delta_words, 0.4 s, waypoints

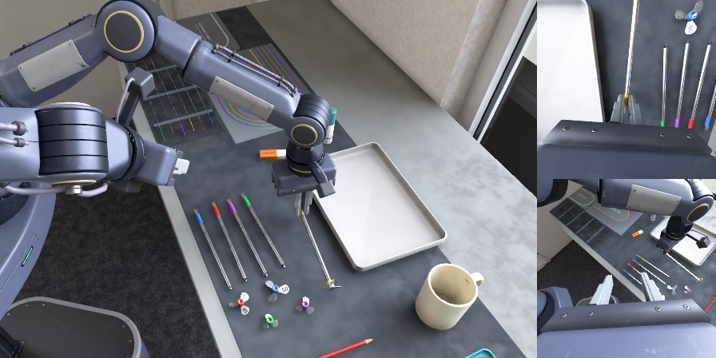R -147 491 466, 20 75 63, 94 5 -35, 50. L 74 733 567, 1 100 -5, -97 -1 -26, 7. Camera 777, 1 75 66, 100 -1 0

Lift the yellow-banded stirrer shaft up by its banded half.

R right 2 up 1 away 6 tipaway 3 cw 3 tipleft 2 L left 8 up 23 away 10 tipnear 1 cw 2 close 7
